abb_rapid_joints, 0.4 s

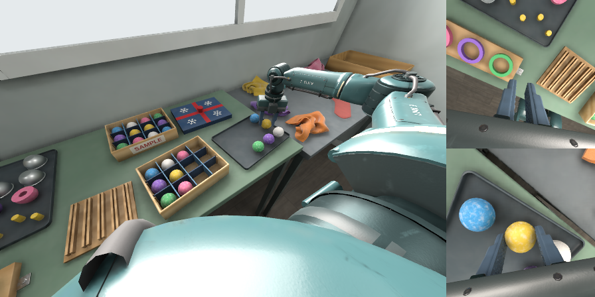R joints 82 70 -90 82 -92 83 -134, 468 -472 37, -1 -1 -100, -56 -83 1, 44. L joints 127 78 -107 112 -76 105 -126, 370 379 224, 0 0 -100, 33 -94 0, 15. Torso joints 409. Base. Head -29 48. Camera 98 -39 456, 58 -33 -74, -49 -87 0
T_ROB_R: MoveAbsJ [81.9,69.7,-90.0,81.6,-92.0,82.9,-133.9], vmax, fine, tool0;
T_ROB_R: g_MoveTo 43.6;
T_ROB_L: MoveAbsJ [126.9,77.6,-107.1,111.6,-75.6,104.9,-126.0], vmax, fine, tool0;
T_ROB_L: g_MoveTo 14.7;
Set_torso [409.4];
Set_base [0.0,0.0,0.0];
Set_head [-29.5,47.9];

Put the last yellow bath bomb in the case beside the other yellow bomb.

T_ROB_R: MoveAbsJ [90.2,70.2,-91.3,86.1,-90.2,89.6,-130.1], vmax, fine, tool0;
T_ROB_R: g_MoveTo 40.7;
T_ROB_L: MoveAbsJ [126.9,77.6,-107.1,111.5,-75.5,104.9,-126.0], vmax, fine, tool0;
Set_base [0.1,-0.2,0.0];
Set_head [-29.4,47.9];
